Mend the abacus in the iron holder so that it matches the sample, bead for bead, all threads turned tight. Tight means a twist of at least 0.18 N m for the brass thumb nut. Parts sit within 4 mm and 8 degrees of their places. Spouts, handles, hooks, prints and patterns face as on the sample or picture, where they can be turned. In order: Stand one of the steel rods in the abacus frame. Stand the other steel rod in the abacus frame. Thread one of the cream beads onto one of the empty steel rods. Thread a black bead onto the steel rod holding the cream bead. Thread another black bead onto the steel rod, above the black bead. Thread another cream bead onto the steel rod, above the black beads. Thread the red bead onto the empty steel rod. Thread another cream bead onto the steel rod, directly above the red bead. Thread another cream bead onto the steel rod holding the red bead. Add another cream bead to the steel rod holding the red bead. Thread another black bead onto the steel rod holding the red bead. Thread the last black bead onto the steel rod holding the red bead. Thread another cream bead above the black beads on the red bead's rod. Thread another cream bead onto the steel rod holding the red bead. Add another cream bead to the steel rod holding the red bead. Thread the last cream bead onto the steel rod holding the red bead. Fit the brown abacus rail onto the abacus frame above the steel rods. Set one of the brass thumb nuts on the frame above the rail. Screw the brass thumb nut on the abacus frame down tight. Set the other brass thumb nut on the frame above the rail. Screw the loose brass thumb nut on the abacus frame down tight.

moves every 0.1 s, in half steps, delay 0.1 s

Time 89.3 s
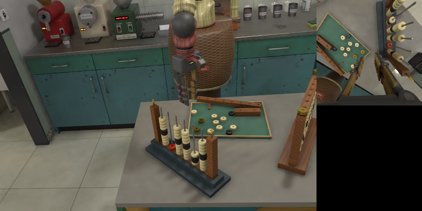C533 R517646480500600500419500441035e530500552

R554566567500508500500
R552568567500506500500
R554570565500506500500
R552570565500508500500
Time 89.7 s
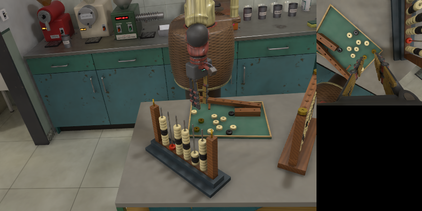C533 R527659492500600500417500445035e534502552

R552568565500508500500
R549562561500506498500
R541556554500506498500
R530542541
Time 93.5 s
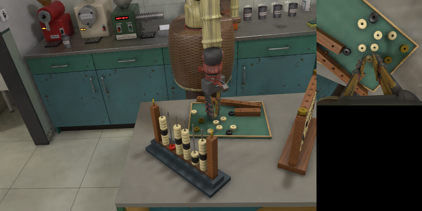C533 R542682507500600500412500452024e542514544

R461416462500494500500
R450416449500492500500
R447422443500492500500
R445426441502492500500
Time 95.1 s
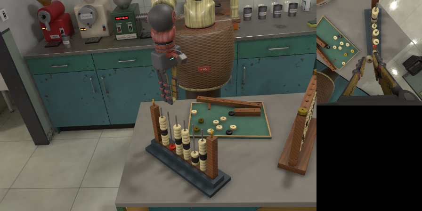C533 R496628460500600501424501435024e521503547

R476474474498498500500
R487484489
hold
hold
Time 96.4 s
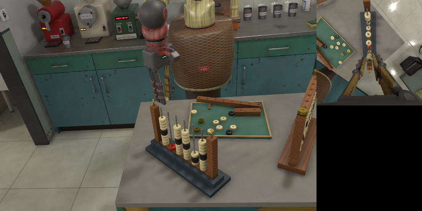C533 R492625455500600500425500434024e519505545

R511548491
R507534495
R504526502
R502522504
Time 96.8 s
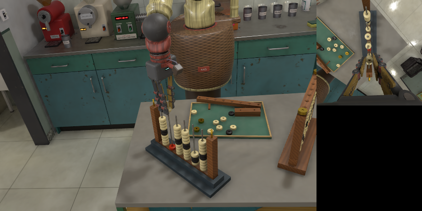C533 R494634452500600500425500434024e519511541

R501536506
R502558504
R502578504
R502586502
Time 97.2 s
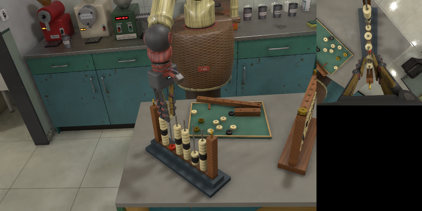C533 R494644453500600500425500434024e518515539

R502588504
R501582506
R501564506
R501544506498500502510
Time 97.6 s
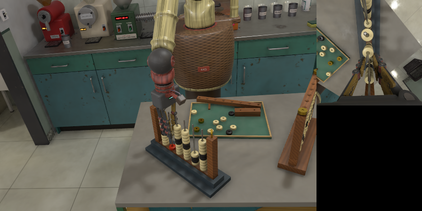C533 R494663453501600500425501434024e516526534

R500520502
R502504502500500500500
hold
hold
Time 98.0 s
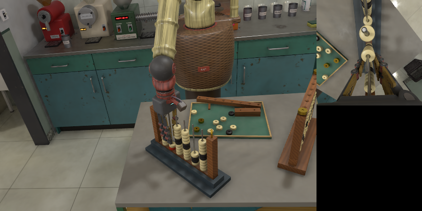C533 R494667453500600500425500434033e516530532

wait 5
R500494504
hold
hold
hold
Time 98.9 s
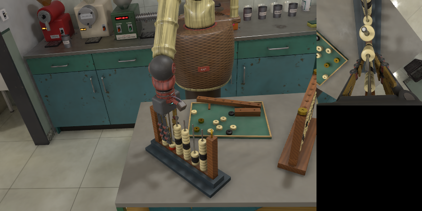C533 R494667454500600500425500434034e516530532

R502466502
R502432502
R502400500
R502390504
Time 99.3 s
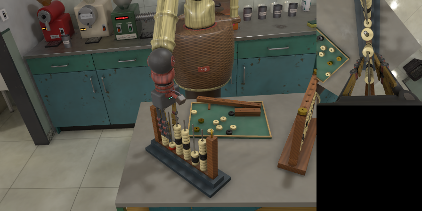C533 R494656453500600500425500434034e517522535

R502382502
R506388505500498500500
R526412522502488500500
R548440544502478500500
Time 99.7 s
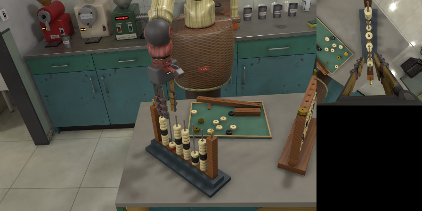C533 R494636454500600499426499433034e519512541

R569482562502468500500
R576514567500464500500
R576540569502462498500
R571548565500462498500
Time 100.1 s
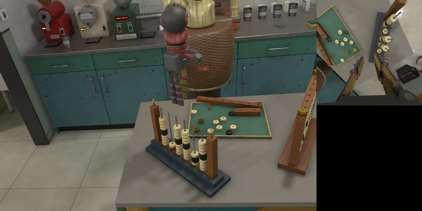C533 R509634466499600499443499418034e526502549

R569558562500462498500
R567562562500462500500
R565566562502462500500
R565568560500462500500
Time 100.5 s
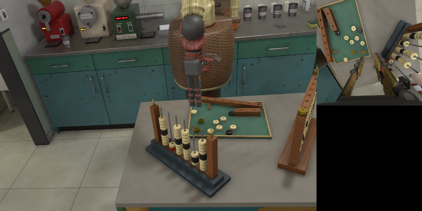C533 R525649480499600500472500404034e534501550

R563570560500462498500
R563570560500462498500
R561570558500462498500
R561570560500462500500
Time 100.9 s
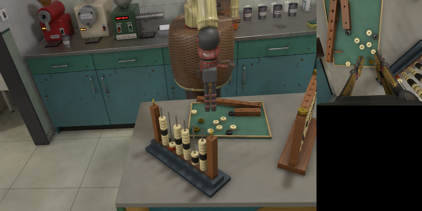C533 R537662490500600500496500400034e539504549

R557564555500466500500
R552556549500468498500
R539542536500476498500
R524528526500484498500
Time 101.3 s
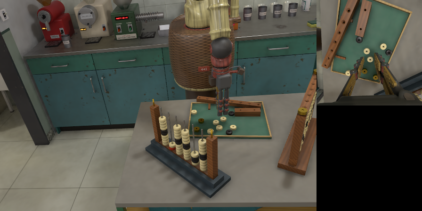C533 R550676500499600500520500402034e547511545

R511512515498492498500
hold
hold
hold
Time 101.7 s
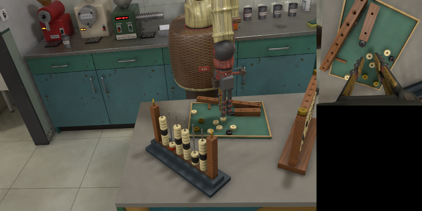C533 R552679502500600500525500403034e549513545

hold
hold
R496498502
hold
hold
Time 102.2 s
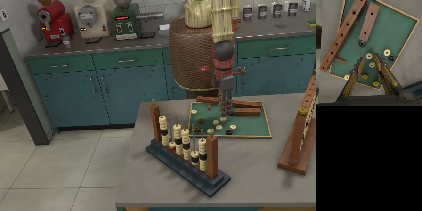C533 R552679502500600500525500403034e549513545

hold
R498512500500498500500
R498526500500496500500
R498530502
R498524500
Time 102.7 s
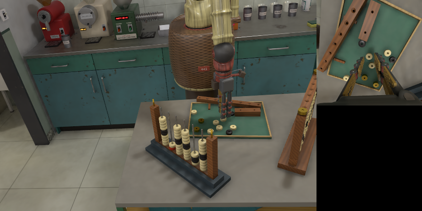C533 R552683502500600500527500404034e549517542

R500520502
R500518504500500500485
R498510504500504500500
R498502502500508500500
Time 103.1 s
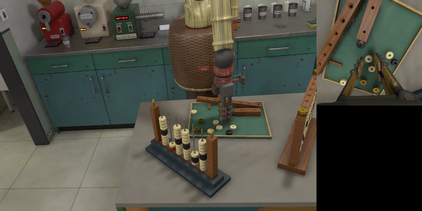C533 R552688502500600500527500404034e549521540

hold
hold
hold
hold
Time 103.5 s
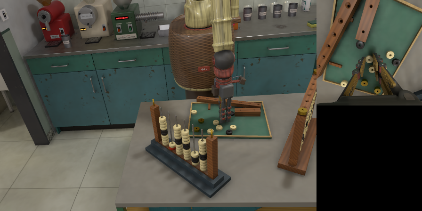C533 R552688502500600500523500403024e549521540

R498496502498500500494
hold
R498496504500500500500
hold
hold
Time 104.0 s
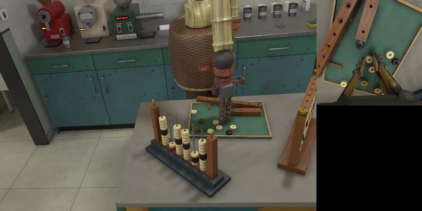C533 R552688502500600500524500403024e549521540

R494468497500502500500
R487438491500508500500
R470416477500518500500
R453416468500526500500
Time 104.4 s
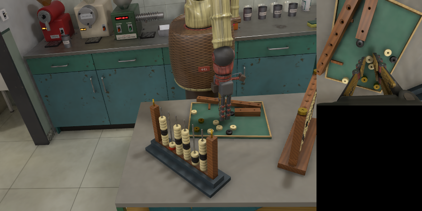C533 R550680501500600500520500402024e547513544

R442416455500532500500
R436422450502536500500
R435426446502536500500
R434428448500536500500
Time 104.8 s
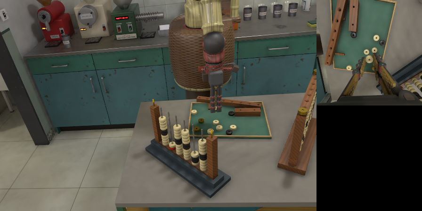C533 R540665493500600500499500400024e541506548

R432428448500536502500
R432430448500536502500
R431432446500536502500
R431436444500536500500
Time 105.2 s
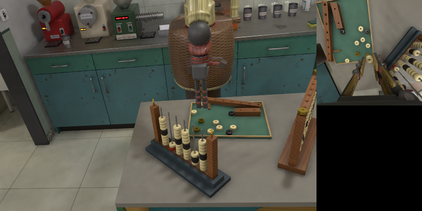C533 R526651481500600500473500404024e534502550

R429436443500536500500
R427438443500536502500
R427440443498536502500
R429440443498534502500
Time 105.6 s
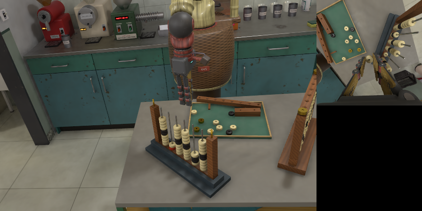C533 R508637468500600501446501416024e525502549

R433444446500532500500
R440452452500530500500
R455466466500522502500
R470476477498514502500
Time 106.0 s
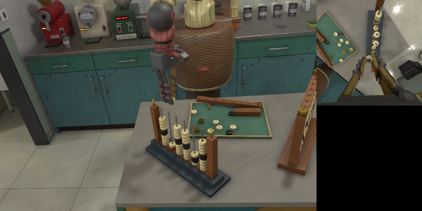C533 R495626457501600501428501430024e519505546

R487484491498508502500
hold
R504496502500500500500
hold
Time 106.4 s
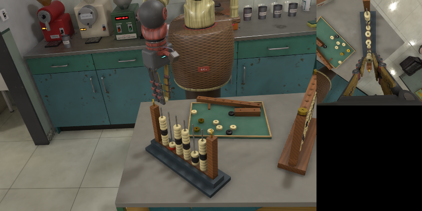C533 R492624455500600500425500434024e519506546

hold
hold
R500496504
R501496506
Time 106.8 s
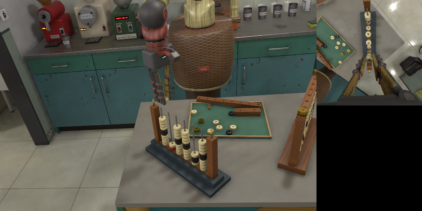C533 R492624455500600500425500433024e519506545

R501494506
hold
hold
R502498502
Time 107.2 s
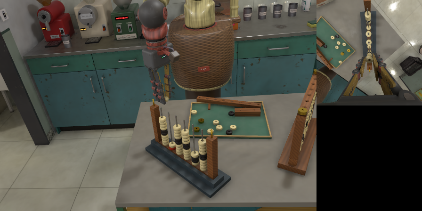C533 R492624455500600500425500433024e519506546

hold
R504508498
R511530493
R513544489
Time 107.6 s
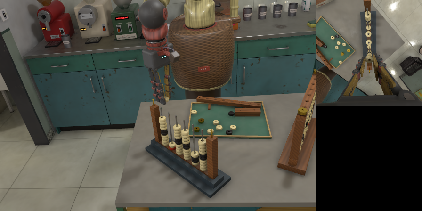C533 R492626455500600500425500433024e519508544

R511542493
R504530496
R502522504
R502528504
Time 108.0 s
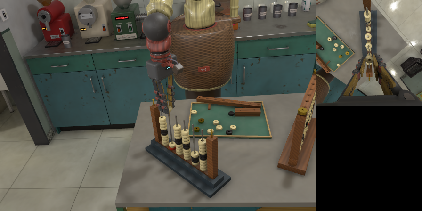C533 R494635453500600500425500433024e519512541

R502544504
R502568504
R500584504
R499590506
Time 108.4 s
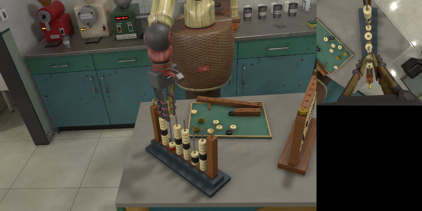C533 R494646453500600500425501433024e517519537

R499588506
R499574506
R501556506
R502532504498500502510
